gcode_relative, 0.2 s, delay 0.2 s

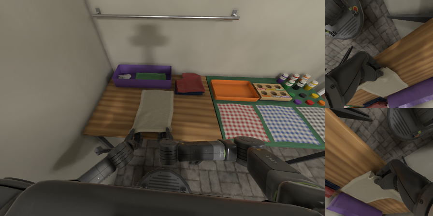R 358 5 834, 96 14 -26, -25 -3 -97, 0, tips 16 42 125, 22 54 127, 2 49 126, -13 47 121, -27 49 110. L 331 193 839, 97 7 -25, 25 2 97, 0, tips 16 -41 125, 21 -53 126, 2 -48 126, -12 -47 122, -28 -49 109. Base. Head 5 52. Camera 72 7 1417, 60 5 -80, 9 -100 0

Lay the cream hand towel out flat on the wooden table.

T1 G91 G1 X-0.3 Y0.3 Z-6.3 A0.0 B0.4 C-0.1 S0.0
T2 G91 G1 X-0.5 Y0.4 Z-6.9
